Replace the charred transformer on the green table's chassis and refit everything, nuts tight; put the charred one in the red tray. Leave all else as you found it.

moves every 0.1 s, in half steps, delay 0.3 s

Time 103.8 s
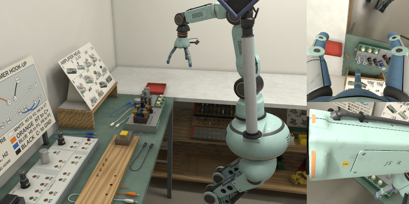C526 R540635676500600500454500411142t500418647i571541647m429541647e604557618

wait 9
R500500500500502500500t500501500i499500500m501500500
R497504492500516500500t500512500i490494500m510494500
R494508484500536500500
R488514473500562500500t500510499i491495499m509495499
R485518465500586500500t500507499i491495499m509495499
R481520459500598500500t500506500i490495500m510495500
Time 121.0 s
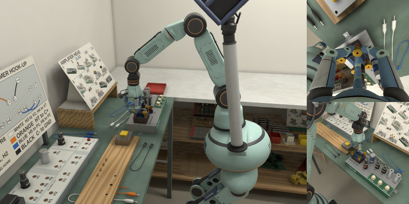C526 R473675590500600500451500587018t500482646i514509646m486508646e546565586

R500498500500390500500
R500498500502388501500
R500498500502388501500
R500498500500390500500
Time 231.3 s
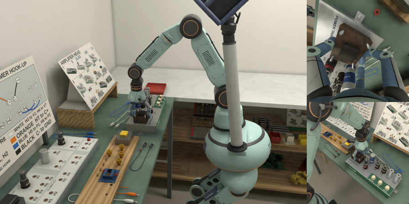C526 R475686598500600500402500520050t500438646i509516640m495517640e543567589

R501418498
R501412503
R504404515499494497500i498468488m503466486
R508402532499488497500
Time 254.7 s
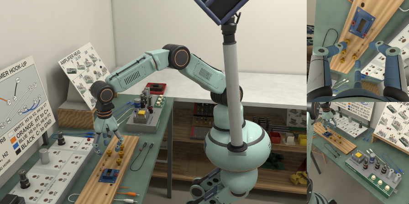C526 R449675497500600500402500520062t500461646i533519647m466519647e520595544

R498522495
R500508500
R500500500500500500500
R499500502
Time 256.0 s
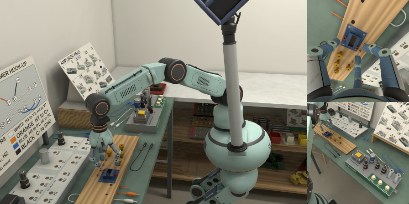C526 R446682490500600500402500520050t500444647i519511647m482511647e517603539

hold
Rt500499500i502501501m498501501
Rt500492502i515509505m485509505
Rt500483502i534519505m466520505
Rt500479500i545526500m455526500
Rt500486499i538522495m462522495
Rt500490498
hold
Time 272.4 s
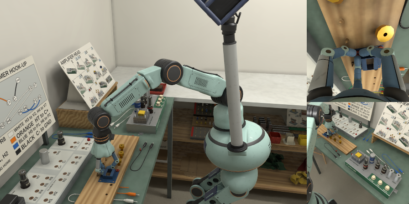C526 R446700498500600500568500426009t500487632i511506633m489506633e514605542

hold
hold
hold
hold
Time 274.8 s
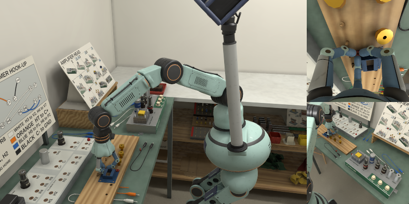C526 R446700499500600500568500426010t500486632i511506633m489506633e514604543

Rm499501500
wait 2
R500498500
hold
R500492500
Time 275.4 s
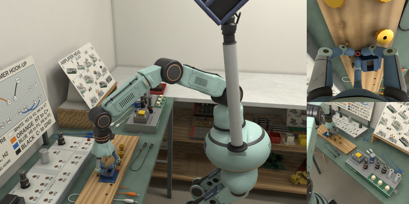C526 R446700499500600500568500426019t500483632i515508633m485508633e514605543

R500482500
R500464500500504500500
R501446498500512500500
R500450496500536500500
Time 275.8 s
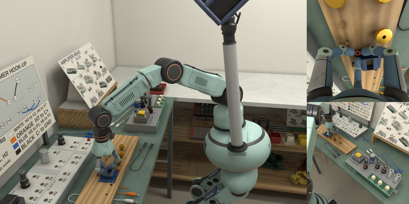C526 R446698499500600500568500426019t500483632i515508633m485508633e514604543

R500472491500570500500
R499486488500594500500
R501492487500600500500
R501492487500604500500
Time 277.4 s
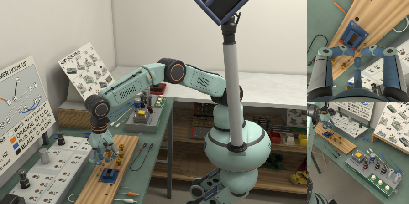C526 R446683491500600501400500507019t500483632i515508633m485508633e516603540

hold
Rt500497503i502502502m498502502
Rt500484512i514508511m486508511
Rt500461517i534520517m466520517
Rt500450511i547527511m452527511
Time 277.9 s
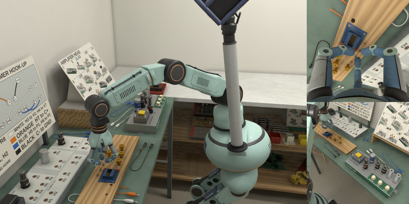C526 R446683491500600501402500517019t500483632i515509633m485508633e516604539

Rt500455502i541524502m459524502
Rt500472497
Rm490506497
Rt500496499
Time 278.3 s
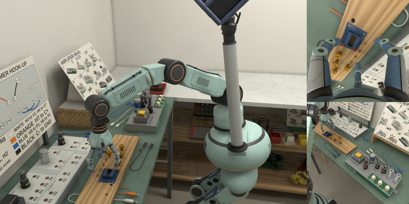C526 R446683491500600501401500517110t500437650i555531650m445531650e516604539

hold
Rt500499499
Rt500498499i496497502m504497502
hold
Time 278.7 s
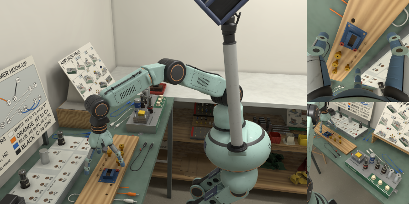C526 R446683491500600501401500517142t500418647i571541647m429541647e516604539

Rt500499500i496497502m504498502
Rt500499500i495498502m505498502
Ri495498502m505498502
Rt500498499i495498501m504497501
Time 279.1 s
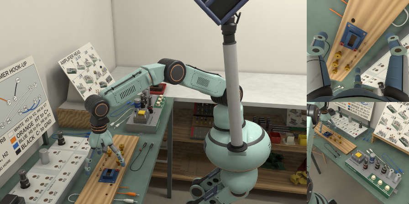C526 R446683491500600501401500517142t500416646i567538648m433538648e516604539

Ri496497501m504497501
Ri496497501m504497501
Ri496497501m505498501
Rt500501500i495498501m505498501
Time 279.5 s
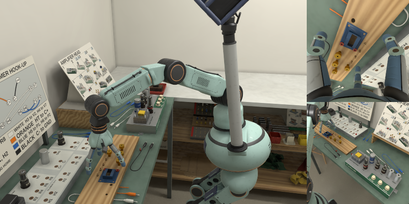C526 R446683491500600501401500517136t500414645i561536650m438535650e516604539

Ri495498501m505498501
Ri495497501m504497501
Rt500502501i496497501m504497501
Rt500503501i496497501m504497501
Ri495497501m505497501
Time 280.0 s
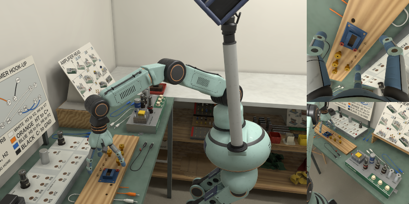C526 R446683491500600501401500517128t500415645i556533651m444533651e516604539

Rm505497501
Rt500502501i495497501m505497501
Ri495497500m505497500
Ri495497500m505497500
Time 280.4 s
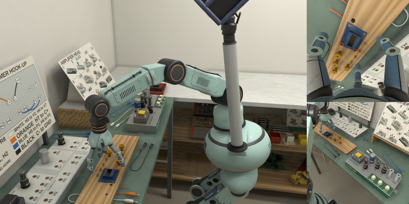C526 R446683491500600501401500517118t500418646i551530652m448530653e516604539

Ri495497500m505497500
Ri495497500m505497500
Ri495497500m505497500
Ri495498500m505497500
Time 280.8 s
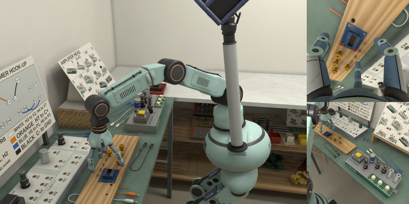C526 R446683491500600501401500517108t500419647i546526653m454526653e516604539

Ri495498500m505497500
Ri495497500m505497500
Ri496497500m505497500
Ri496497500m505497500
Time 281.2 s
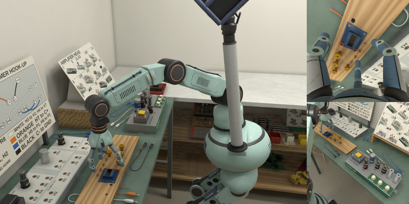C526 R446683491500600501401500517099t500420647i540523653m460523653e516604539

Ri496497500m505497500
Ri495497500m505497500
Ri495498499m505498499
Ri495498499m504498499
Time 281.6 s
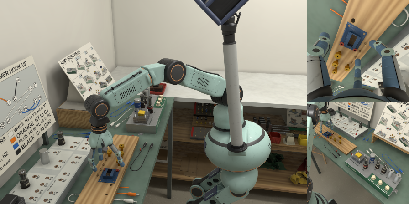C526 R446683491500600501401500517090t500420647i534520653m467519653e516604539

Ri496498499
Ri496497499m503498499
hold
Ri497498499
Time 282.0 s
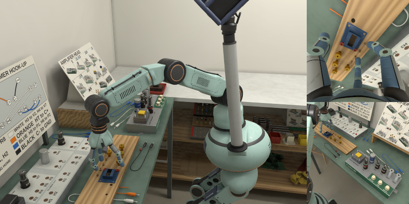C526 R446683491500600501401500517081t500420647i528517652m472516652e516604539

Rm502499499
Ri498499499
Rt500499499m499500499
Rt500501500m502499499
Ri499499499
Rt500503500i499499499m503498499
Rt500502500i498499499
Rt500503500
Rt500504501i498499499m501499499
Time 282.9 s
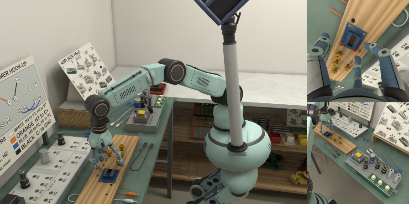C526 R446683491500600501401500517072t500421647i523513650m477513650e516604539

Rt500504501m501499499
Rt500504501m501499499
Rt500503500m501499499
Rt500503500i499499499m501499499
Rt500503500m502500499
Rt500503500m502500499
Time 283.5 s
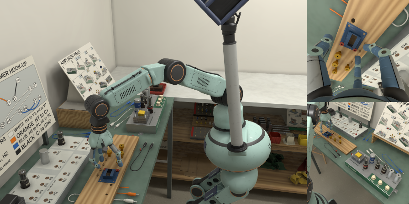C526 R446683491500600501401500517064t500428648i521512649m479511648e516604539

R500502500t500503500i499500499
R500512500t500503500i499500499m501499499
R500526500500498500500t500503500i499500499
R500544500500496500500t500503500
R500552500500494500500t500503500
R498544499t500503500
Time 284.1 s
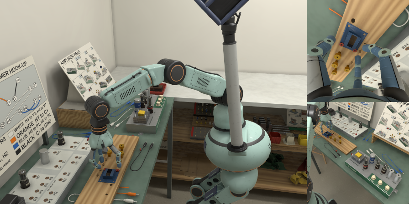C526 R446686491500600501401500517057t500434648i519511647m482511647e516605539

R500528500t500503500
R500514500t500503500
hold
Rt500502499
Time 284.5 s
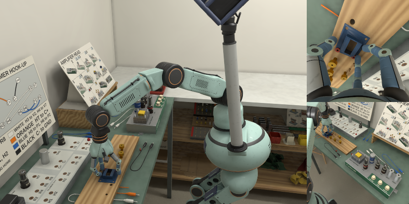C526 R446695491500600501401500514054t500437648i518511647m482510646e515608538

Rt500502499
Rt500503499
Rt500503499
hold
Rt500501500
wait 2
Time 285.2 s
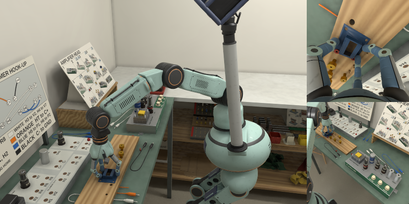C526 R446696491500600501401500514050t500444646i518511647m482510646e514608538

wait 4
Rt500506500i496498500m504498500
hold
Rt500506500i496497500m504498500
Rt500505500i496497500m504497500
Rt500505500i496497500m504497500
Rt500501500i495498500m504497500
Rt500499500i495497500m505497500
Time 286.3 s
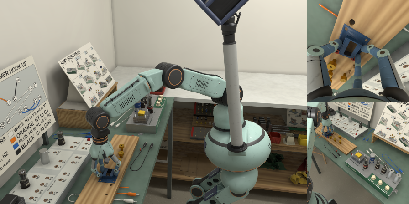C526 R446696491500600501401500514040t500450647i515508647m486508647e514608538

Ri500500499m505497500
Rm506497499
Ri502501500m506496499
Rt500504500i494496498m505496497
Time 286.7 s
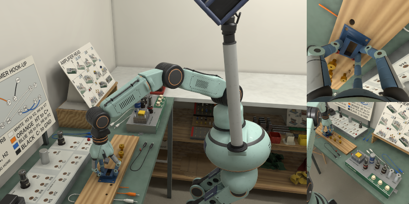C526 R446696491500600501401500514033t500451647i510506647m489506647e514608538

Rt500509499i489493495m509494493
Rt500513498i485491492m512492490
hold
Rt500513498m512492492
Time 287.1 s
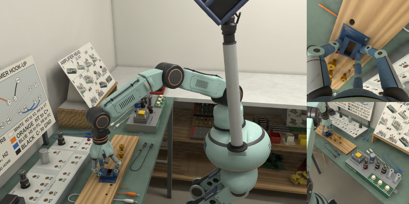C526 R446696491500600501401500514030t500450647i510506646m494504647e514608538

hold
hold
hold
hold
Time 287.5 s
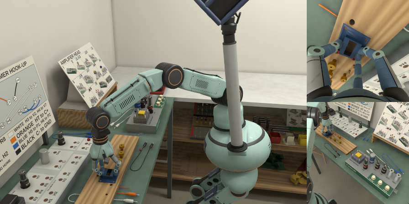C526 R446696491500600501401500514026t500452646i506504645m495504646e514608538

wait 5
R500496500
R500486500
R500474500
R502462501
R502460501
R500466500
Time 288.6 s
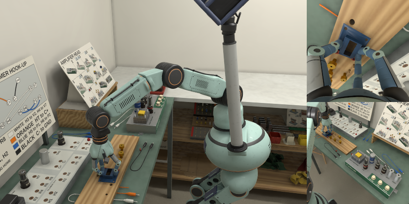C526 R446694491500600501401500514026t500452646i506504645m495504646e515608538

R500478500
hold
R500498500i488493493m513492492
hold
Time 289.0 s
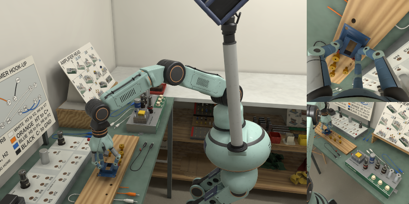C526 R446687491500600501401500514025t500452646i506504645m495504646e516605539

hold
R500502500
R500506500
R500512500
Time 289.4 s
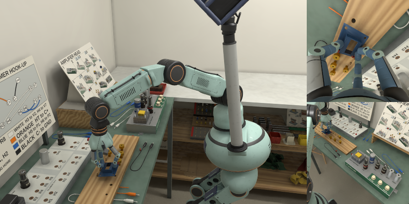C526 R446686491500600501401500514024t500453646i506504645m495504646e516604539

R500516500
R500518500
R500516500
R500514500
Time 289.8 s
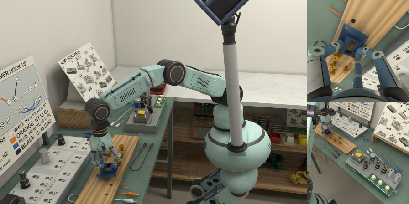C526 R446687491500600501401500514024t500453646i506504646m495504646e516605539

R500512500
R500510500
R500508500
R500508500
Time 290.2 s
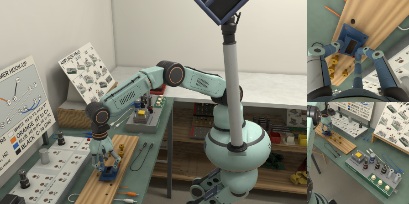C526 R446691491500600501401500514024t500453646i506504646m495504646e515606539

R500508500
R500510500
R500510500
R500512500
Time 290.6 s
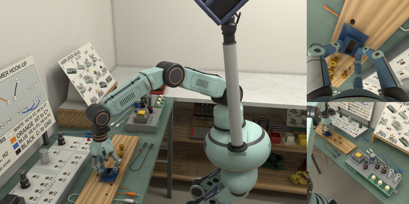C526 R446692491500600501401500514024t500453646i506504645m495503646e515607538

R500512500
hold
hold
R500510500t500491500i503502500m497502500
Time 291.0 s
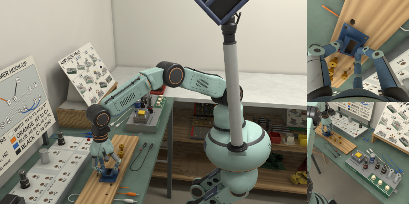C526 R446693491500600500401500514024t500452646i506503645m495503646e515607538

Rt500489500
Rt500489499
Ri503503500m497502500
Rt500501500m497502500
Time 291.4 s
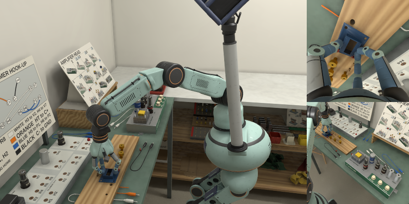C526 R446694491500600500401500514026t500450646i506502645m495502645e515607538

Rt500503501i503502500m497502500
Rt500504501i504503501m497502500
Ri505503501m497502500
Ri505503501m496502500
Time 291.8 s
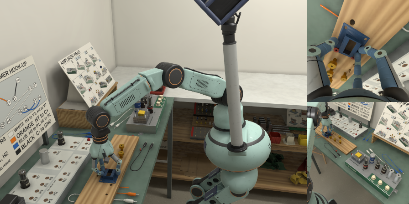C526 R446695491500600501401500514039t500440646i510506645m491505645e515608538

Ri505503501m496503501
Rm495503501
Rm496503501
hold
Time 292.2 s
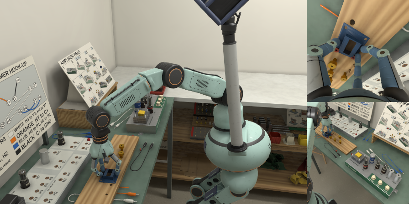C526 R446695491500600501401500514043t500444647i515509646m487507645e515608538

R500502500
R502504501500502500500m499500500
R503506499
R503506497499502502500
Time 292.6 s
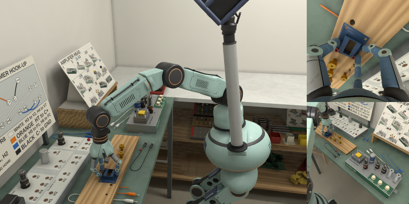C526 R446695491500600501401500514049t500444647i518511646m483510646e515608538

hold
hold
hold
Rt500506500i496497500m504498500
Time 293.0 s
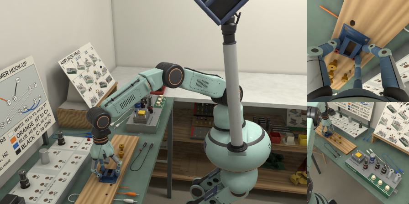C526 R446696490500600500401500515050t500444647i518511647m482510647e515607538

hold
Rt500505500i496497500m504498500
Rt500505500i495498500m504497500
Rt500505500i495498500m504497500
Rt500501500i495498500m505497500
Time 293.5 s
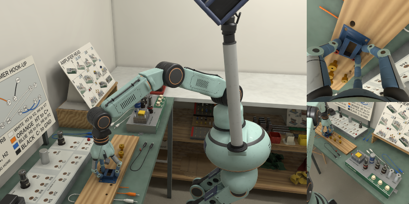C526 R447696490499600500401499515043t500448647i516509647m484509647e515607538

Rt500499500i495497500m505497500
Ri500499500m505497500
Rm506496499
Ri499499499m504497499
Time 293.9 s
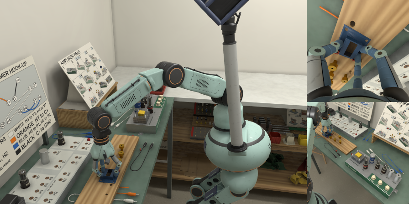C526 R447696490499600500401499515034t500452647i511507647m488507647e515607538

Rt500505500i493496497m506496496
Rt500510499i488493494m510494493
Rt500513498i486492491m513492490
Rm512492492
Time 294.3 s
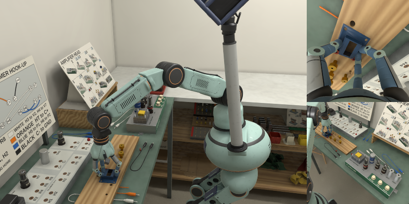C526 R447696490499600500401499515031t500450647i510506647m493505648e515607538

Rt500513498m512492492
hold
hold
R500490500
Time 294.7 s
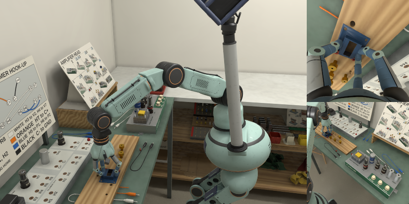C526 R447696490499600500401499515026t500452647i506504645m495504646e515607538

R500478500
R500464500
R500454500
R500456500
R500468500
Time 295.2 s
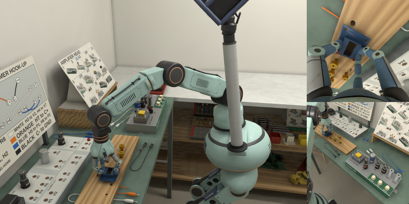C526 R447693490499600500401499515026t500452647i506504645m495504646e515606538

R500484500501500498500
hold
hold
hold
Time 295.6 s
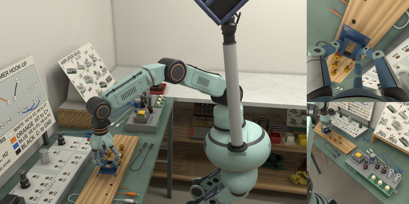C526 R447684490500600500401500515026t500452647i506504645m495504646e517603539

R499488502
R500472504
R504456515
R510446531
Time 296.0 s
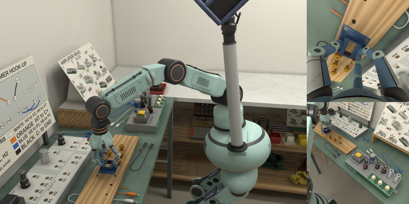C526 R447684490500600501401500515026t500452647i506504645m495504646e517604539

R518456563
R525476590500502500500
R528490605
R529496607
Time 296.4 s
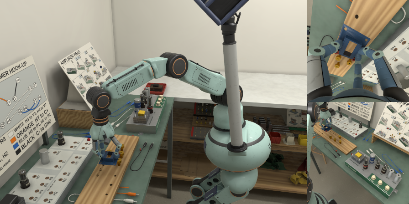C526 R448674498500600500401500515026t500452647i506504645m495504646e520594545

R529500607501502498500
R530500608
R530498608
R528498605
